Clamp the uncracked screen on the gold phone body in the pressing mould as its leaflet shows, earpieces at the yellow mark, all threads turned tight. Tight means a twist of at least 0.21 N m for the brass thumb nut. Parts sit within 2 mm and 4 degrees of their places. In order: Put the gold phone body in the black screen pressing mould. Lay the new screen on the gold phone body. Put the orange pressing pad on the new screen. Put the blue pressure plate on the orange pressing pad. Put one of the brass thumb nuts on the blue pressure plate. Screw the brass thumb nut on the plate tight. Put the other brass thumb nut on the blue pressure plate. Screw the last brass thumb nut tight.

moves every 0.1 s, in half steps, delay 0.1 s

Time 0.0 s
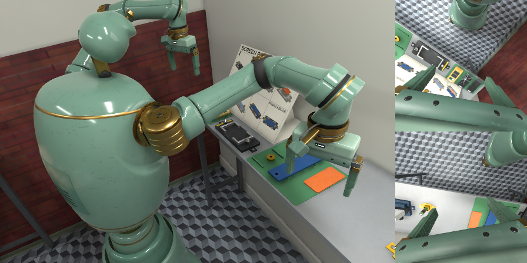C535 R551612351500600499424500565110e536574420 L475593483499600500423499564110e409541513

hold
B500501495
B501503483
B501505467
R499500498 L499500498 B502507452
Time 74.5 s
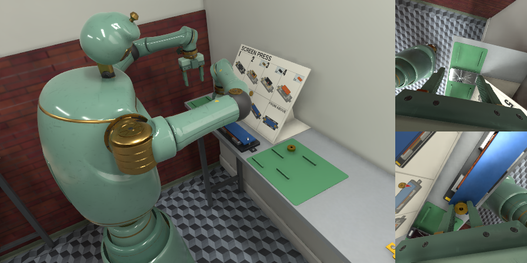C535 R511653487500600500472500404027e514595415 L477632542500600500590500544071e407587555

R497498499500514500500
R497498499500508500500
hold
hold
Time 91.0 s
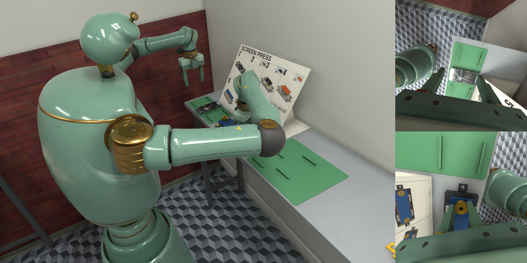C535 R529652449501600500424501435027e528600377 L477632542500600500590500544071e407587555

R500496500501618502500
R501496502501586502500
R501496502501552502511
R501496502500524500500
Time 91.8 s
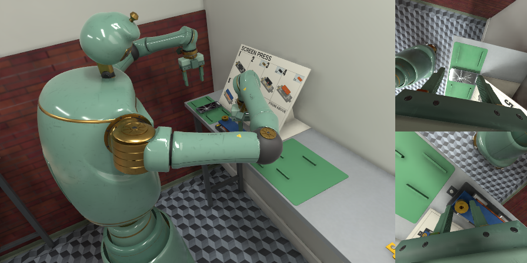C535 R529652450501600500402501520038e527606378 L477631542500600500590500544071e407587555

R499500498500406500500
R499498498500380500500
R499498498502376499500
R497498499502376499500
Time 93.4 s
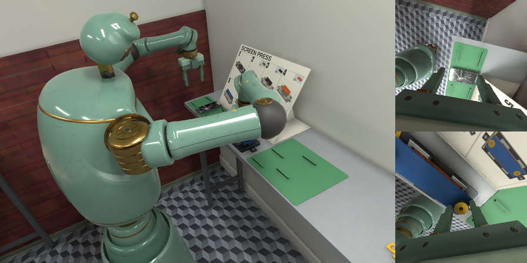C535 R529652450499600500600501492038e528585379 L477631542500600500590500544071e407587555

R498498501502378499500
R500500500500376500500
R499500498500376500500
R499498498502378499500
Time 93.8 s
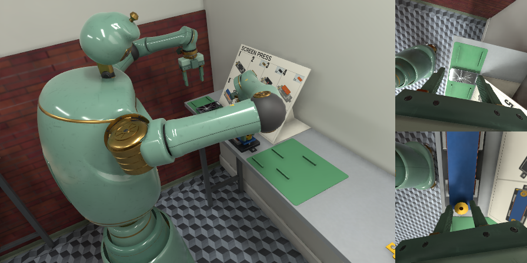C535 R529652450500600500569500573038e528581380 L477631542500600500590500544071e407587555

R500498500502378499500
R499500498500376500500
R500498500500384500500
R498498501500414500500
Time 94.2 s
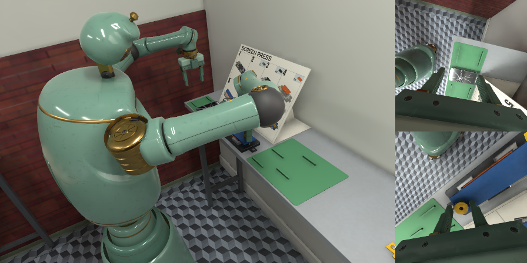C535 R529652450500600500486500599038e527578380 L477631542500600500590500544071e407587555

R498498501500448500480
R499500498500476500500
hold
hold
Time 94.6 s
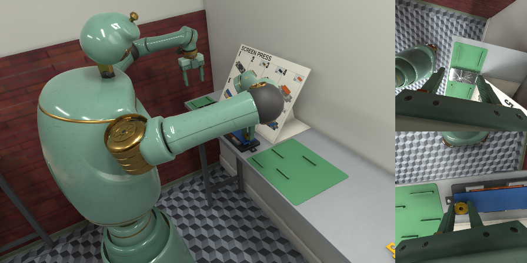C535 R529652450500600500445500583027e527576381 L477631542500600500590500544071e407587555

hold
hold
R500500500500550500500
R500500500500600500500
R500500500500622500500
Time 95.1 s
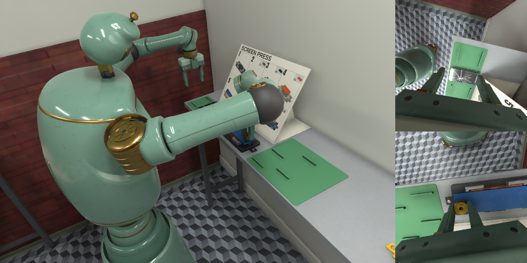C535 R529652450500600500456501590027e527577381 L477631542500600500590500544071e407587555

R500500500500622500500
R499500498498624501500e504522494
R499500498498624501500
R499500498498624501500
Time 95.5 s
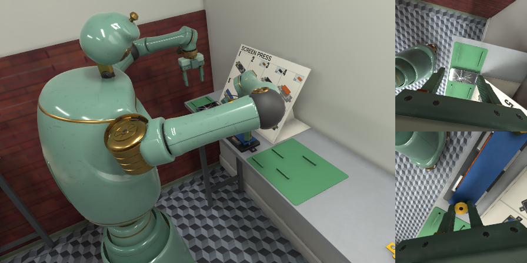C535 R529652450500600500542500591027e528580380 L477631542500600500590500544071e407587555

R499498498498622501500
R499498498498622501500
R499498498498624501500
R499498498499624503500
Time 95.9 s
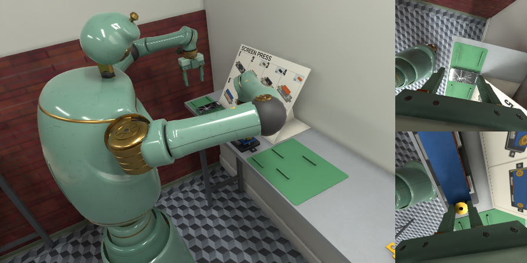C535 R529652450500600500597500525027e528584379 L477632542500600500590500544071e407587555

R499498498499624503500
R497498499499622503500
R497498499498624501500
R497498499500624500500
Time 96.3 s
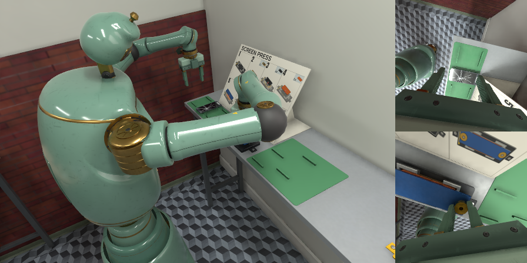C535 R529652450500600500580500440027e529588378 L477631542500600500590500544071e407587555

R497498499501624502500
R498498501499624503500
R498498501499624503500e499532498
R498498501501624502500
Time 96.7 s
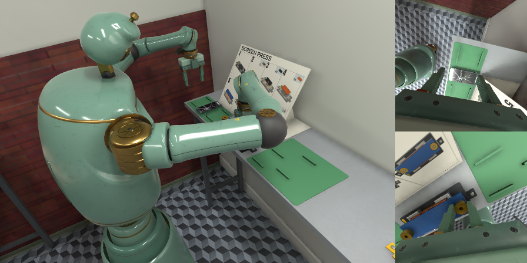C535 R529652450500600500502500400027e529593378 L478631542500600500590500544071e407587555

R498498501500624500500
R498498501500624500500
R500498500501622502500
R500498500501622502500
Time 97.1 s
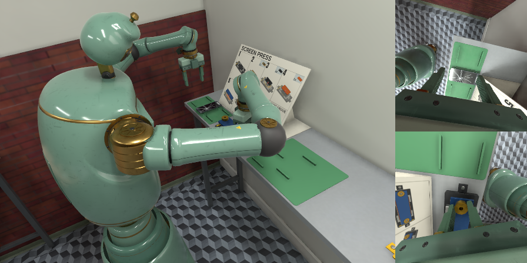C535 R529652449501600500423501436027e528599378 L477631542500600500590500544071e407587555

R500498500501616502500
R501498502501586502500
R501498502501552502511
R501498502501524502500
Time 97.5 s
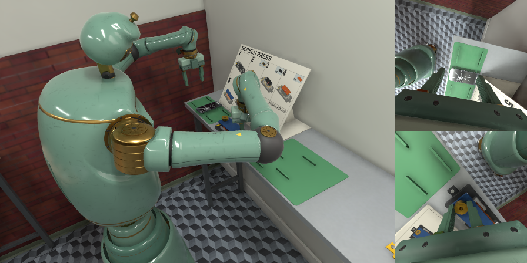C535 R529653449501600500400501509027e527605378 L477631542500600500590500544071e407587555

hold
R497500499500500500500
R497498499500492500500
R499498498500450500500
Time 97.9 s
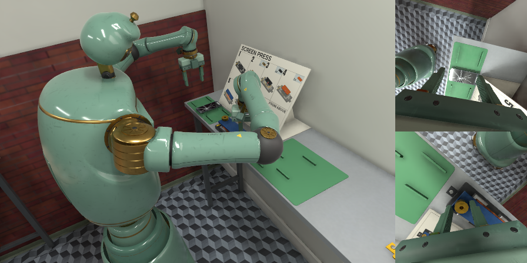C535 R529652450501600500402500520038e527605378 L477631542500600500590500544071e407587555

R500498500500404500500
R498500501502382499500
R497500499502378499500
R499498498501376497500
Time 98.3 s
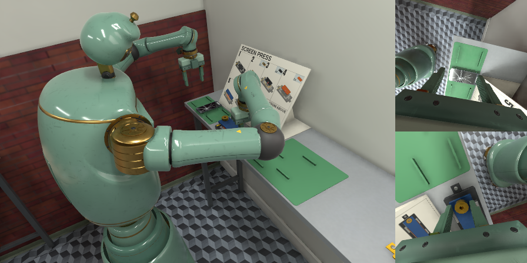C535 R529652450500600500407500464038e528601378 L477631542500600500590500544071e407587555

R499498498501376497500
R497498499500378500500
R498498501500376500500
R500498500502378499500
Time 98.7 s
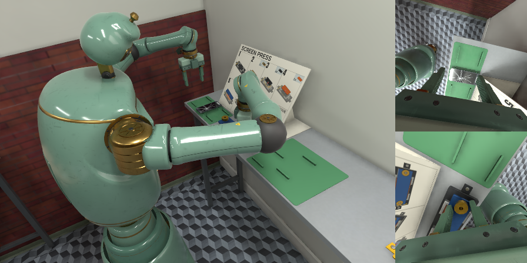C535 R529652450500600500470500404038e529595378 L477631542500600500590500544071e407587555

R499500498502376499500
R499498498502376499500
R500498500500378500500
R500498500500376500500
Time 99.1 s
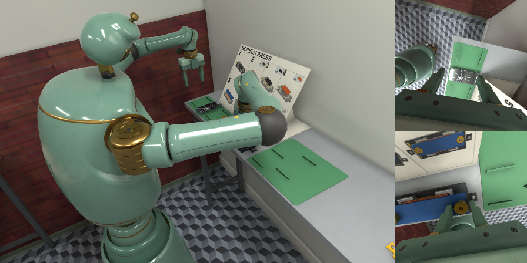C535 R529652450500600500555501417038e529590378 L477631542500600500590500544071e407587555

R497500499502376499500
R497500499502376499500
R499498498502378499500
R500498500502376499500
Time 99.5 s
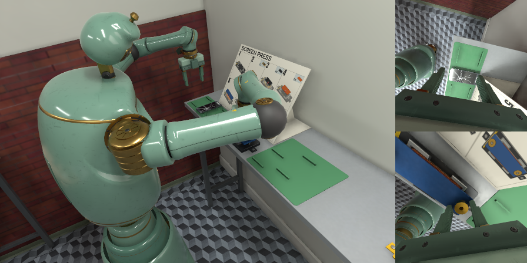C535 R529653450499600500600501491038e528585379 L477631542500600500590500544071e407587555

R497500499500376500500
R499498498500376500500
R500498500502378499500
R500498500502378499500
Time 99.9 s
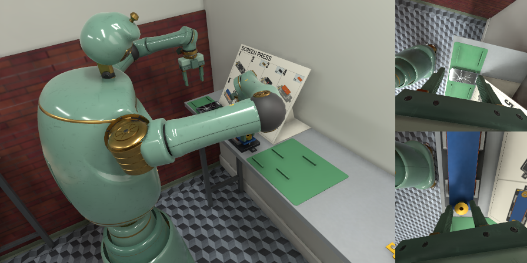C535 R529652450500600499568501573038e528581380 L477631542500600500590500544071e407587555

R499498498500378500500
R499500498500378500500
R500500500500384500500
R500500500500414500500
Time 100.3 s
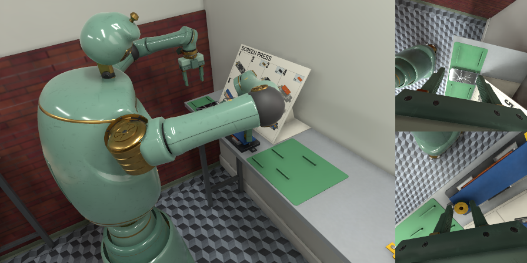C535 R529652450500600500486500599038e527578380 L477631542500600500590500544071e407587555

R498498501500448500480
R497498499500476500500
hold
hold
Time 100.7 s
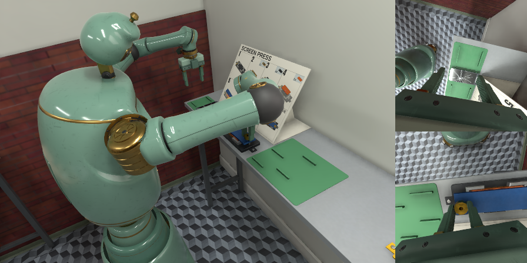C535 R529652450500600500445500583027e527576381 L477631542500600500590500544071e407587555

hold
hold
R499498498500550500500
R499498498500600500500
R499498498500622500500
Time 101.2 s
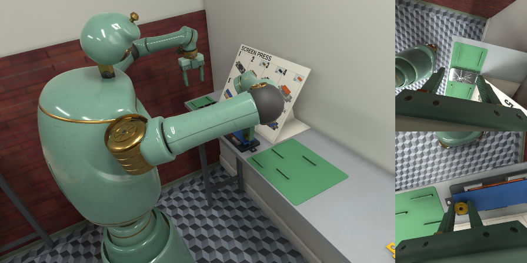C535 R529652450500600500466500594027e527577381 L477631542500600500590500544071e407587555

R497498499498622501500
R497498499498622501500
R497498499498624501500e503520497
R497498499498624501500
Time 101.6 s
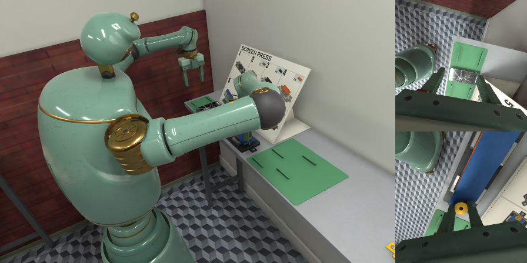C535 R529653450500600500551500586027e528580380 L478631542500600500590500544071e407587555

R497498499498624501500
R497498499498624501500
R497498499499622503500
R497498499499622503500
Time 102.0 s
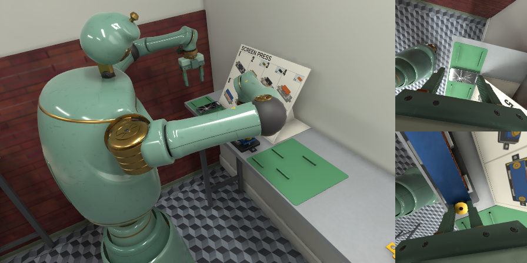C535 R529653450500600500599500513027e528584379 L477632542500600500590500544071e407587555

R498498501499622503500
R498498501501622502500
R498498501500624500500
R500498500500622500500
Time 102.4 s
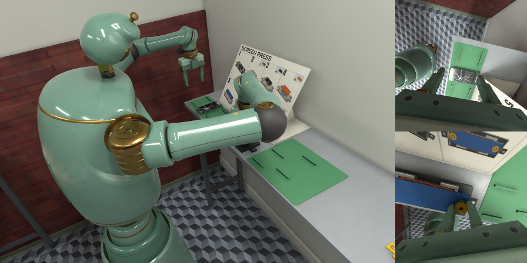C535 R529653450500600500572500431027e528588378 L478631542500600500590500544071e407587555

R500498500501624502500e500530496
R500496500501622502500
R500496500501622502500
R500496500501624502500
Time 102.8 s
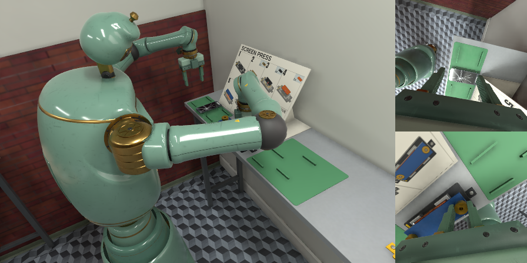C535 R529653450500600500492500400027e529593378 L477631542500600500590500544071e407587555

R500496500501624502500
R500496500499624503500
R500496500499622503500
R500496500500624500500
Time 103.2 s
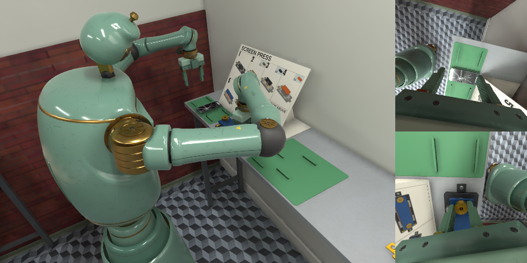C535 R529653450500600500417500444027e528599377 L477631542500600500590500544071e407587555

R500496500500620500500
R500496500500588500500
R500496500501552502511
R500496500501522502500
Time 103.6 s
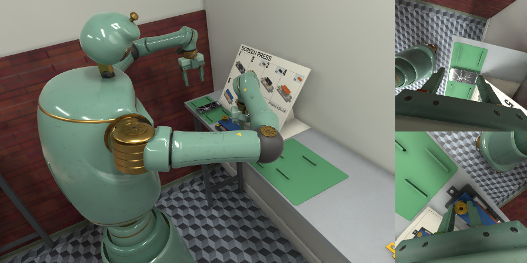C535 R529653449501600500401501514027e527604378 L477631542500600500590500544071e407587555

hold
hold
R498500501500492500500
R498500501499450498500
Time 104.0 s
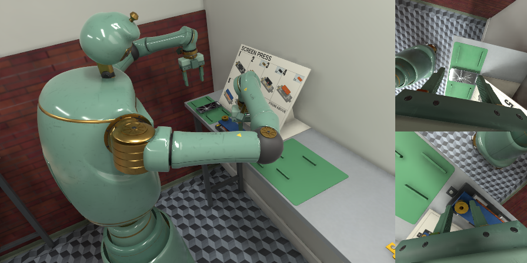C535 R529653450500600500402500519038e527605378 L477632542500600500590500544071e407587555

R499498498499404498500
R499498498500382500500
R499498498502378499500
R500500500502376499500
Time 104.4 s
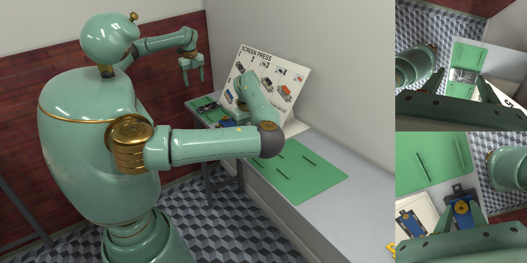C535 R529653450500600500411500454038e528600378 L477631542500600500590500544071e407587555

R497500499502376499500
R497500499500376500500
R499498498499376498500
R500498500502376499500
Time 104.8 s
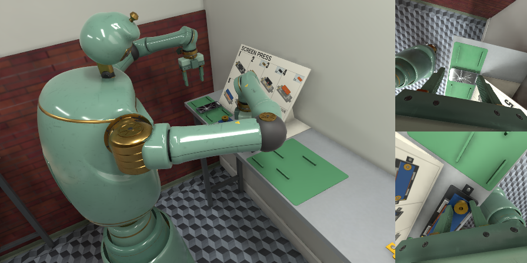C535 R529653450500600500480500402038e529595378 L477631542500600500590500544071e407587555

R498498501502376499500
R499498498502376499500
R499498498502376499500
R499500498500376500500
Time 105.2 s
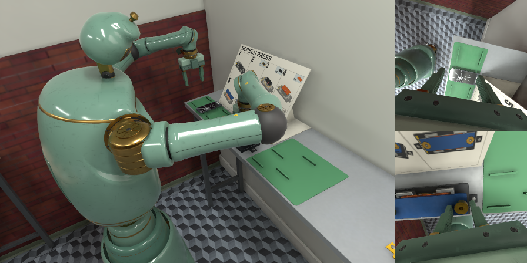C535 R529653450500600500564500424038e529589378 L477631542500600500590500544071e407587555

R498500501500376500500
R498498501502378499500
R499498498502376499500
R499498498502378499500
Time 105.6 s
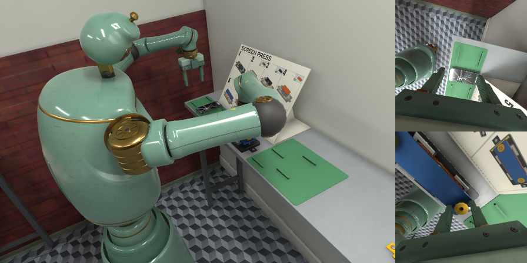C535 R529653450500600500600500503038e528585379 L477632542500600500590500544071e407587555

R500500500500376500500
R500498500500378500500
R499498498500378500500
R499498498502376499500
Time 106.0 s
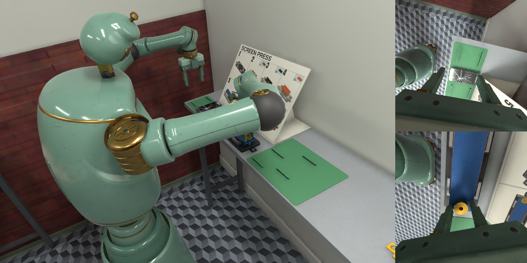C535 R529653450500600499551501586038e528580380 L477632542500600500590500544071e407587555

R497500499502376499500
R498498501500376500500
R500498500500382500500
R500498500500414500500
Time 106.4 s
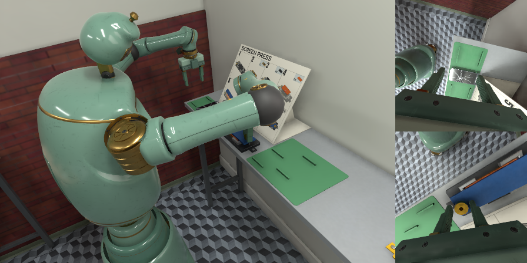C535 R529653450500600499476501597038e527577381 L477631542500600500590500544071e407587555

R499500498500448500480
R499500498500476500500
hold
hold
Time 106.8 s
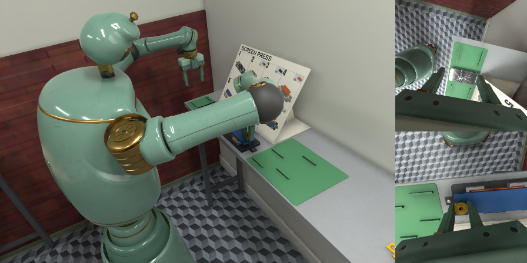C535 R529653450500600500445501583027e527576381 L477631542500600500590500544071e407587555

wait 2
R500498500500548500500
R500498500500598500500
R500498500500620500500
R500498500500620500500e504520494
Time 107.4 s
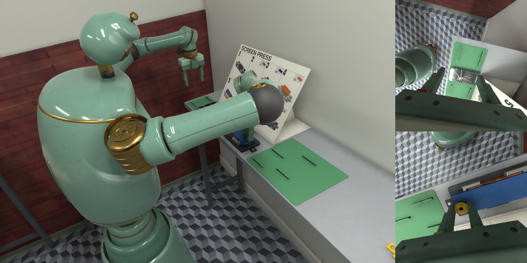C535 R529653450500600500476500597027e527577381 L477631542500600500590500544071e407587555

R499498498498622501500
R499498498498622501500
R499498498498622501500
R499498498498622501500
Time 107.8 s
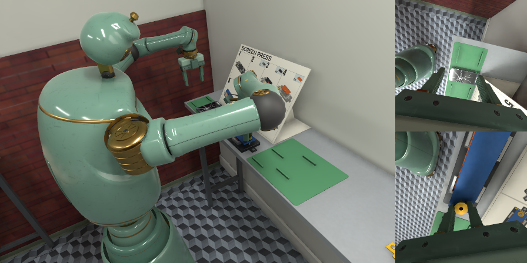C535 R529653450500600500559500581027e528581380 L477631542500600500590500544071e407587555

R499498498498622501500
R499498498498620501500
R499498498499620503500
R497498499499620503500
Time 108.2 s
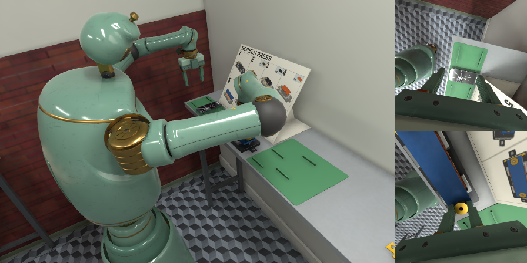C535 R529653450500600500600500506027e528585379 L477631542500600500590500544071e407587555

R497498499499622503500
R497498499501620502500
R497498499501622502500
R497498499499622503500
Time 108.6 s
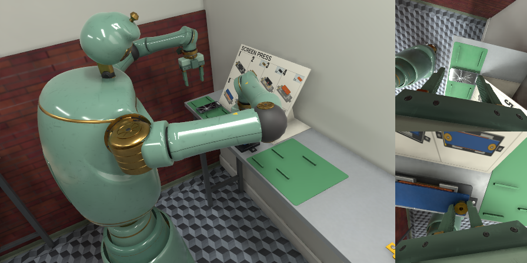C535 R529653450500600500568500427027e529589378 L478632542500600500590500544071e407587555

R498498501499620503500
R498498501501622502500
R498498501500622500500e499532498
R498498501500614500500
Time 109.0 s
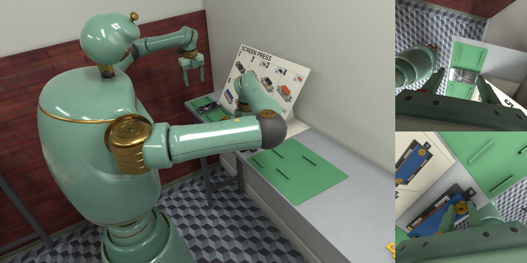C535 R529653450500600500486500401027e529593378 L478631542500600500590500544071e407587555

R498498501501592502500
R498498501501568502500
R498498501500554500500
R498496501500550500500
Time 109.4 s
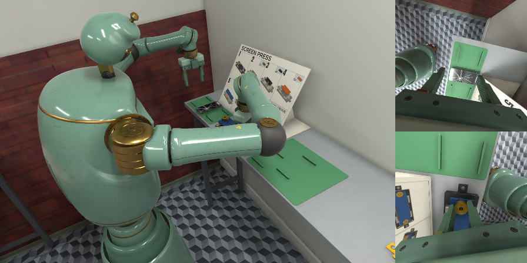C535 R529653449500600500427501431027e528599377 L477631542500600500590500544071e407587555

R498496501501550502500
R500496500501550502500
R500496500500550500500
R501496502500550500500
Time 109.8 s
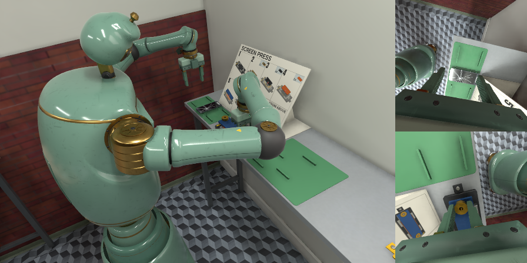C535 R529653449501600500408501462027e528601377 L477631542500600500590500544071e407587555

R501496502500550500500
R501496502501548502500
R501496502501538502500
R500500500500488500500
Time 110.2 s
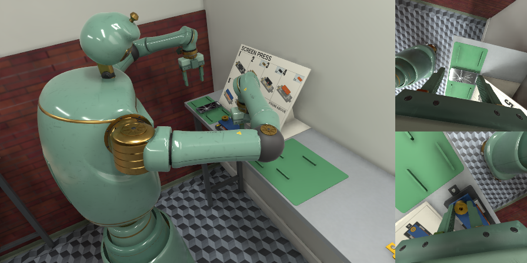C535 R529653449500600500400500496027e528603378 L477631542500600500590500544071e407587555

hold
hold
hold
hold
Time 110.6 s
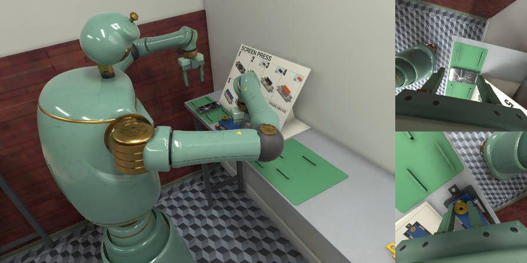C535 R529653450500600500400500492027e528603378 L477631542500600500590500544071e407587555

R499500498499506498500
R499500498499514498500
R499500498500514500500
hold
hold
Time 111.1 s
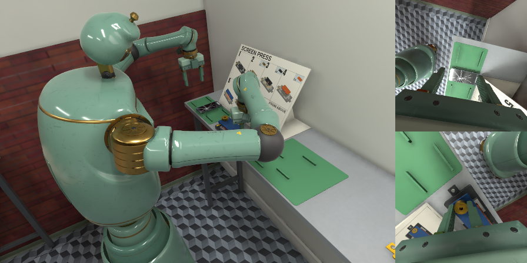C535 R529653450501600500400501497027e528603378 L477632542500600500590500544071e407587555

R499500498500504500516
hold
hold
R498498501
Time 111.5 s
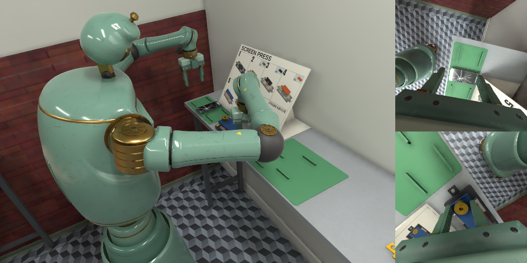C535 R529653449501600500400501499043e528604378 L477632542500600500590500544071e407587555

R498496501
R500486500
R499472498
R498450486
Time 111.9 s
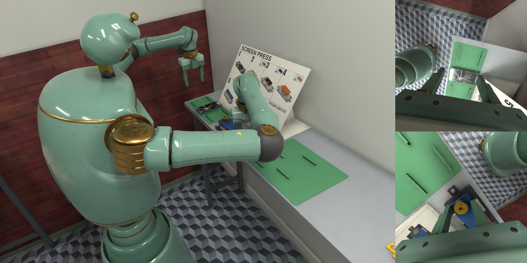C535 R529652449501600500400501499043e528603378 L477631542500600500590500544071e407587555

R499432470
R497420445
R495422426
R497434419
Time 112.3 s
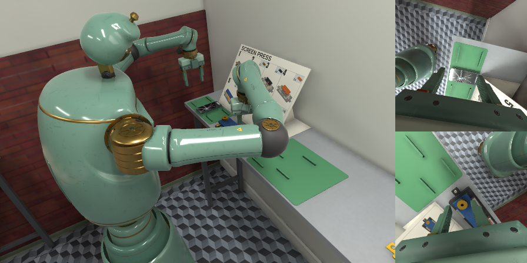C535 R528637441501600500400501500043e529593368 L477632542500600500590500544071e407587555

R497446425
R497464445
R497478467
R498490484
